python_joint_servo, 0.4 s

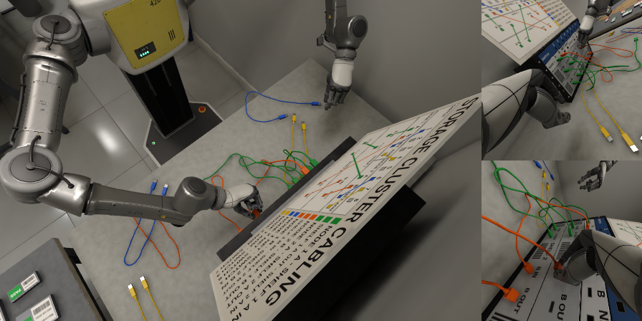R joints 81 54 -104 88 -25 3 65, 744 -96 157, 66 5 -75, -2 100 5, 4, tips 16 37 135, 17 65 137, 7 48 68, -11 47 60. L joints 96 86 -132 105 21 18 68, 623 348 192, 14 -21 -97, -66 71 -25, 11, tips 15 -31 134, 16 -70 135, 7 -47 80, -11 -43 71. Torso joints 694. Base. Camera 830 -220 941, -29 24 -93, 65 76 -1
right.servo_j([1.419, 0.941, -1.816, 1.533, -0.432, 0.060, 1.135])
right.gripper.move(0.004)
right.move_thumb(0.016, 0.037, 0.135)
right.move_index(0.017, 0.065, 0.137)
right.move_middle(0.007, 0.048, 0.068)
right.move_ring(-0.011, 0.047, 0.060)
left.servo_j([1.683, 1.494, -2.298, 1.831, 0.364, 0.322, 1.179])
left.gripper.move(0.011)
left.move_thumb(0.015, -0.031, 0.134)
left.move_index(0.016, -0.070, 0.135)
left.move_middle(0.007, -0.047, 0.080)
left.move_ring(-0.011, -0.043, 0.071)
torso.move(0.694)
base.move(0.000, 0.000, 0.000)

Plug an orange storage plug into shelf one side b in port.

right.servo_j([1.414, 0.933, -1.809, 1.514, -0.428, 0.069, 1.130])
right.gripper.move(0.000)
right.move_thumb(0.020, 0.064, 0.124)
right.move_index(0.022, 0.038, 0.124)
left.servo_j([1.682, 1.491, -2.298, 1.828, 0.366, 0.324, 1.179])
left.gripper.move(0.012)
left.move_index(0.016, -0.070, 0.136)
left.move_middle(0.007, -0.047, 0.079)
